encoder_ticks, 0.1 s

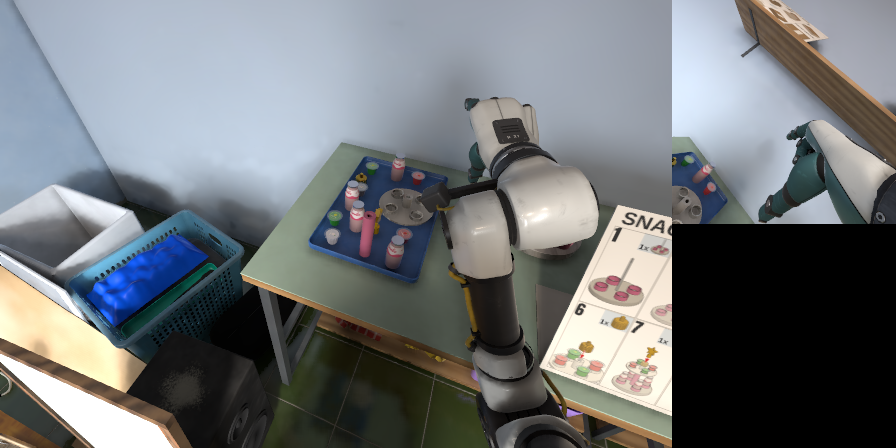R joints 30 22 136 -8 -76 12, 531 -355 316, 69 -34 -64, 67 -7 74, 72, tips 15 -12 123, 15 105 124, 6 43 74, -10 40 66, -22 39 59. Torso joints 236. Base. Head -14 37. Camera 146 -33 575, 68 -19 -71, -24 -97 3
2387,2300,3596,1957,1179,2187,72,15,-12,123,15,105,124,6,43,74,-10,40,66,-22,39,59,236,0,0,2048,1888,2471

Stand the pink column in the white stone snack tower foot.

2404,2223,3559,1841,1088,2344,72,15,-12,123,16,106,124,6,43,75,-10,40,66,-22,39,59,236,0,0,2048,1889,2471
